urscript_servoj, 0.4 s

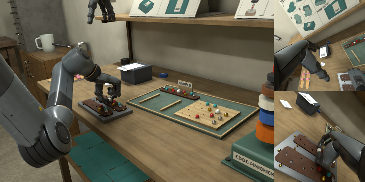R joints 12 22 -34 111 -9 -86 58, 549 -156 24, 5 -2 -100, 95 -32 5, 4, tips 17 30 108, 25 57 109, 6 45 63, -14 43 57. L joints 103 30 -70 68 -109 82 -120, 619 -94 323, 0 0 -100, -100 0 0, 96, tips 17 13 122, 29 -106 123, 6 -107 125, -18 -107 121. Torso joints 650. Camera -114 -773 392, 75 56 -35, 57 -82 -8
servoj([0.2019, 0.3795, -0.5894, 1.9374, -0.1586, -1.5026, 1.0157]) # right
rq_move(244) # right
set_thumb([0.017, 0.030, 0.108]) # right
set_index([0.025, 0.057, 0.109]) # right
set_middle([0.006, 0.045, 0.063]) # right
set_ring([-0.014, 0.043, 0.057]) # right
servoj([1.7985, 0.5310, -1.2281, 1.1867, -1.8996, 1.4302, -2.0944]) # left
rq_move(0) # left
set_thumb([0.017, 0.013, 0.122]) # left
set_index([0.029, -0.106, 0.123]) # left
set_middle([0.006, -0.107, 0.125]) # left
set_ring([-0.018, -0.107, 0.121]) # left
set_torso([0.650])

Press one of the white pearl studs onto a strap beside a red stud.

servoj([0.1965, 0.3793, -0.5923, 1.9273, -0.1629, -1.4890, 1.0205]) # right
rq_move(255) # right
set_thumb([0.019, 0.037, 0.106]) # right
set_index([0.025, 0.049, 0.104]) # right
set_ring([-0.013, 0.043, 0.057]) # right
